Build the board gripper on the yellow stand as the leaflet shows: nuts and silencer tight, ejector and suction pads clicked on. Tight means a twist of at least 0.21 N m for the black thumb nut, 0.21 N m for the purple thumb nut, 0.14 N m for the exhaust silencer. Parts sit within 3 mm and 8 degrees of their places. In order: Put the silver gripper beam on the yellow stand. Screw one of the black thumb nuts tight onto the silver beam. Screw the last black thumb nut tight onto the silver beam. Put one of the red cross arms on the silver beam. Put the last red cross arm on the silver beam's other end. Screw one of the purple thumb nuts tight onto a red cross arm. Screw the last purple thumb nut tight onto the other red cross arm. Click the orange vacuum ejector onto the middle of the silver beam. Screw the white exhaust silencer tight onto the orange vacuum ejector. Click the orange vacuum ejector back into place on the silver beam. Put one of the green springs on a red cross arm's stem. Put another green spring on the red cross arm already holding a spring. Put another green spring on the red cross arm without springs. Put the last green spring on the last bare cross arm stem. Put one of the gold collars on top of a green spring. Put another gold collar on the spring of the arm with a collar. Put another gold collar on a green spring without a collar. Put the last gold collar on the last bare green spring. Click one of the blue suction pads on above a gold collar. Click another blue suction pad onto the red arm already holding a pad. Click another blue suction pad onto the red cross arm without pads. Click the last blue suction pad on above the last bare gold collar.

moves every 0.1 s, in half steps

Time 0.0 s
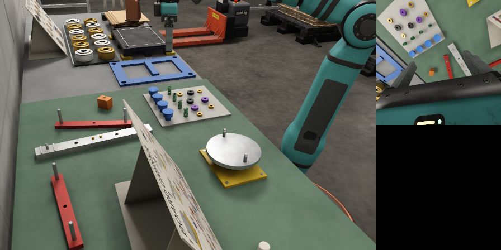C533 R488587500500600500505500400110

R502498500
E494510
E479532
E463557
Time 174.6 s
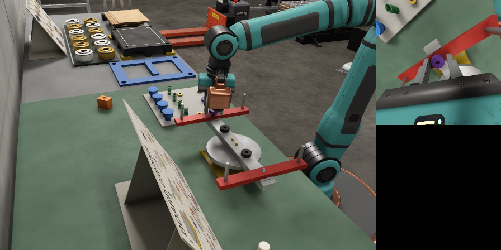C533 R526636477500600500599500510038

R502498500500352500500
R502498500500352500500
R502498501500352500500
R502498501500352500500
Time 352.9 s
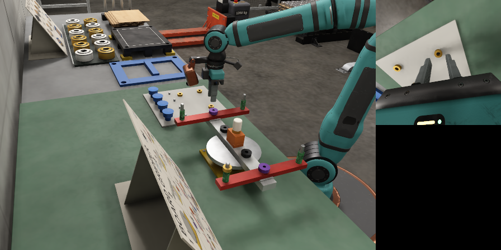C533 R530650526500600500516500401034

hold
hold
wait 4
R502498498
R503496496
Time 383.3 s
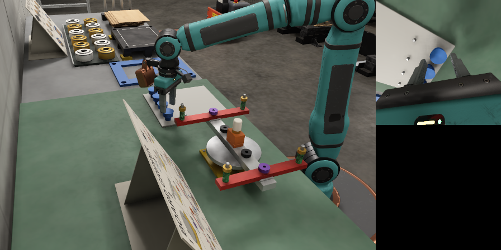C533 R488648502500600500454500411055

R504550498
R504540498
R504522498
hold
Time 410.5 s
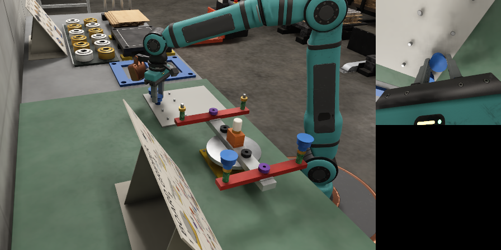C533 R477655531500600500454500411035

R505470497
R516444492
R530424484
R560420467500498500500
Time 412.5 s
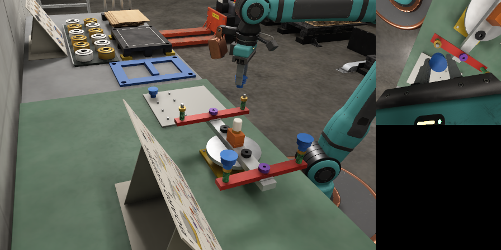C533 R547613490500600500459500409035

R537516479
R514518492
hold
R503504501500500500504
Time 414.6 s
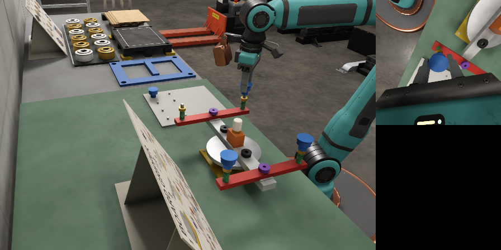C533 R552619487500600500459500409039

R503516501
hold
hold
R501504502
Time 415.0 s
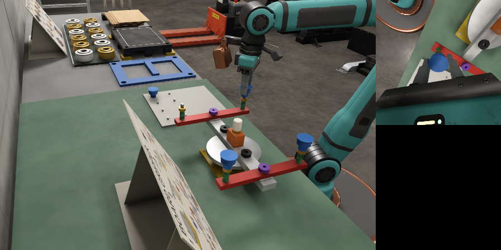C533 R552620487500600500459500409040

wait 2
R501506502
R501512502
R501516502
R501516502
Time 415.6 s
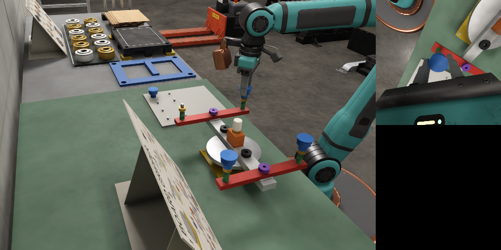C533 R552621487500600500459500409039

R501518502
R501516502
R501508502
R501502502
R501496502
R501492502
hold
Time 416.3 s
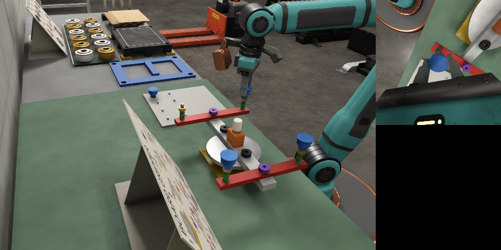C533 R552622487500600500459500409039

hold
hold
R501492502500500500515
hold
hold
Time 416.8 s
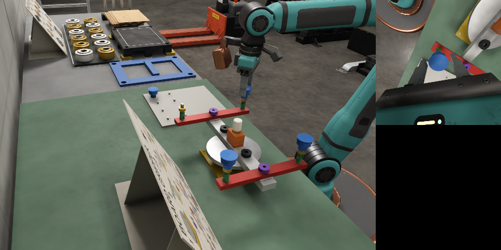C533 R552621487500600500459500409054

hold
R503498501
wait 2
R503486501
R499472503
R486450513
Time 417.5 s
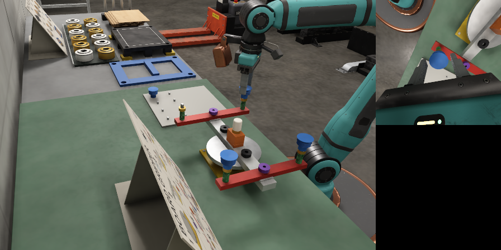C533 R552619487500600500459500409054

R467440525500498500500
R439458545500496500500
R416490561
R399518574500496500500
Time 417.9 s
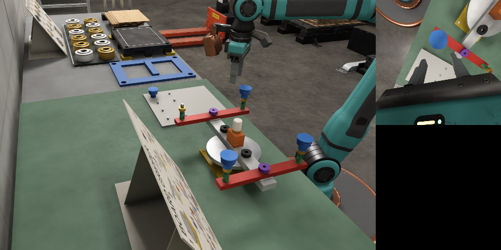C533 R544612493500600500461500408054

R394532578500494500500
R393538580
R393540581501494502500
R393540582
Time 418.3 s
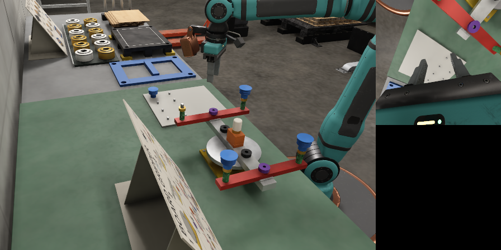C533 R524619507501600499464500407054

R392540581501494502500
R394540580
R393542579503494501500
R392540578503494501500
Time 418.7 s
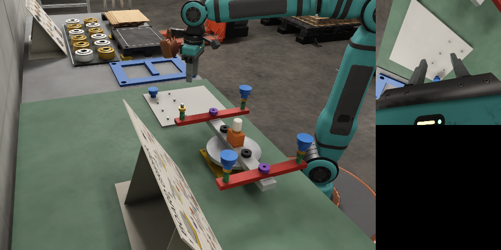C533 R507626520500600500466500406054

R393540579
R392540578501494502500
R392540579
R391540579501494502500
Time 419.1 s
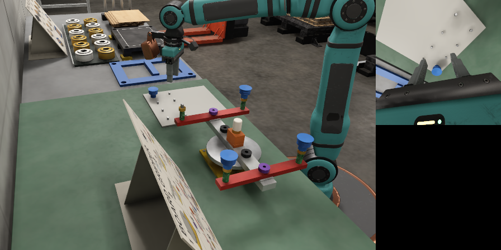C533 R491631531500600500469500405054

R395540577
R404544568500496500500
R420548559500496500500
R445548540
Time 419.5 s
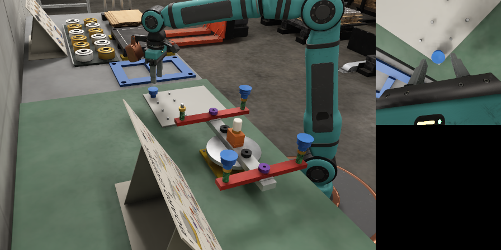C533 R474640544501600499471499404054

R471540521
R490526507
hold
hold
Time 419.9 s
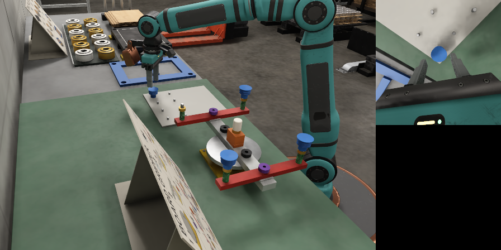C533 R471644545500600499472500404054

hold
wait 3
R503496497
hold
hold
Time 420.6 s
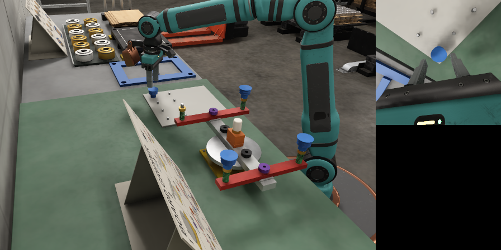C533 R471644545500600500472500404054

hold
hold
R504506499
R503516497
R503536497
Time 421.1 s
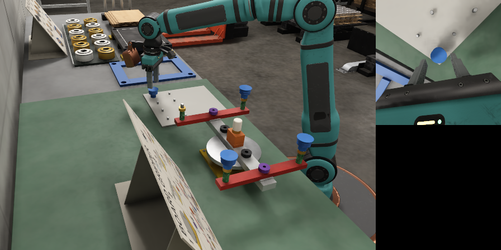C533 R471646545500600500472500404054

R503550497
R502550499
R502538499
R502522499
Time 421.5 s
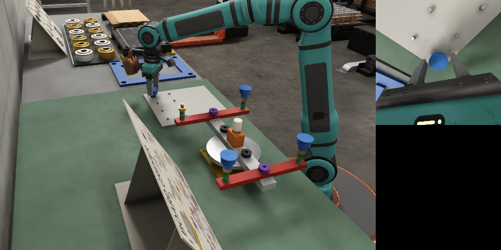C533 R471654545500600499472500404054

hold
hold
hold
R502496499501500502475
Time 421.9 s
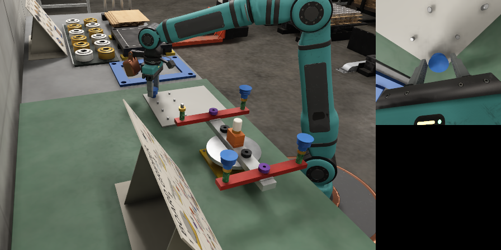C533 R471655545500600499472500404051

hold
hold
hold
hold
hold
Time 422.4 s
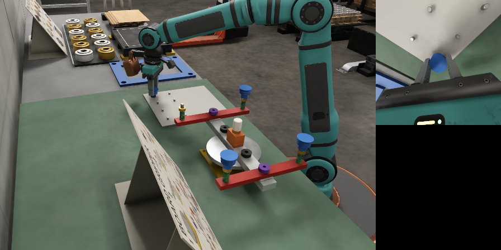C533 R471655545500600500472500404035

R502486499
R503470497
R507446488
R512426471
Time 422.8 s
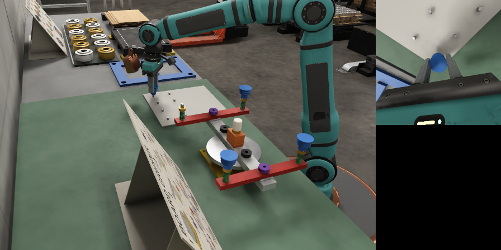C533 R472651545500600500472500404035

R524422441500498500500
R535428413
R543436392
R546442383499498498500
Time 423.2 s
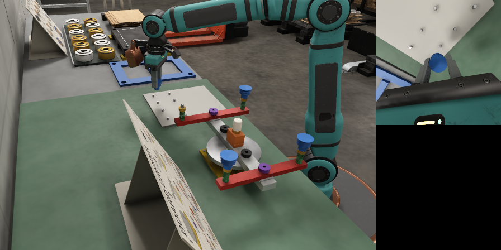C533 R477639531499600500472500404035

R547444381499498498500
R547444379499496498500
R549444378
R548442379
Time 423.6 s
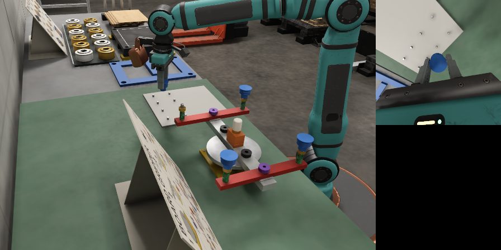C533 R484630512500600501474501403035

R549444379498498501500
R546442378
R549444378498496501500
R547444378
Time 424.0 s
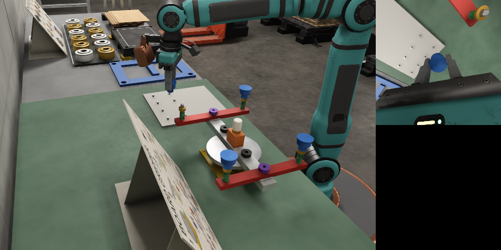C533 R490622495500600500475500403035

R548444379
R546446379498498500500
R545458388
R538476402500498498500
